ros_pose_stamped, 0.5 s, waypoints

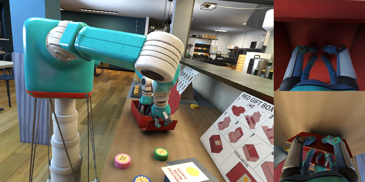R 442 -213 837, 29 33 -90, -68 73 5, 30, tips 0 -22 123, 17 0 122, 0 22 123, -22 0 123. L 456 38 771, 3 2 -100, 74 68 4, 25, tips 0 21 120, 17 0 119, 0 -17 119, -17 0 119. Base. Camera 87 -877 1180, 30 92 -26, 95 -29 10
right_pose: {position: {x: 0.4416, y: -0.2125, z: 0.8372}, orientation: {x: -0.353, y: 0.908, z: 0.106, w: 0.201}}
right_gripper: {position: 0.0299}
right_thumb: {thumb_x: 0.0000, thumb_y: -0.0217, thumb_z: 0.1233}
right_index: {index_x: 0.0169, index_y: 0.0000, index_z: 0.1220}
right_middle: {middle_x: 0.0000, middle_y: 0.0216, middle_z: 0.1229}
right_ring: {ring_x: -0.0218, ring_y: 0.0000, ring_z: 0.1234}
left_pose: {position: {x: 0.4556, y: 0.0376, z: 0.7713}, orientation: {x: 0.402, y: 0.916, z: 0.016, w: 0.007}}
left_gripper: {position: 0.0252}
left_thumb: {thumb_x: 0.0000, thumb_y: 0.0213, thumb_z: 0.1200}
left_index: {index_x: 0.0172, index_y: 0.0000, index_z: 0.1194}
left_middle: {middle_x: 0.0000, middle_y: -0.0173, middle_z: 0.1190}
left_ring: {ring_x: -0.0171, ring_y: 0.0000, ring_z: 0.1194}
base: {forward: 0.0000, left: 0.0000, turn_left: 0.000}

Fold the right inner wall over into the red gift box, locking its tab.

right_pose: {position: {x: 0.4356, y: -0.1999, z: 0.8227}, orientation: {x: -0.360, y: 0.922, z: -0.004, w: 0.139}}
right_gripper: {position: 0.0298}
right_thumb: {thumb_x: 0.0000, thumb_y: -0.0216, thumb_z: 0.1233}
right_index: {index_x: 0.0203, index_y: 0.0000, index_z: 0.1233}
right_middle: {middle_x: 0.0000, middle_y: 0.0220, middle_z: 0.1230}
right_ring: {ring_x: -0.0219, ring_y: 0.0000, ring_z: 0.1234}
left_pose: {position: {x: 0.4510, y: 0.0372, z: 0.7577}, orientation: {x: 0.403, y: 0.915, z: 0.009, w: 0.001}}
left_gripper: {position: 0.0373}
left_thumb: {thumb_x: 0.0000, thumb_y: 0.0248, thumb_z: 0.1223}
left_index: {index_x: 0.0253, index_y: 0.0000, index_z: 0.1230}
left_middle: {middle_x: 0.0000, middle_y: -0.0255, middle_z: 0.1225}
left_ring: {ring_x: -0.0257, ring_y: 0.0000, ring_z: 0.1230}
base: {forward: -0.0005, left: -0.0001, turn_left: 0.001}
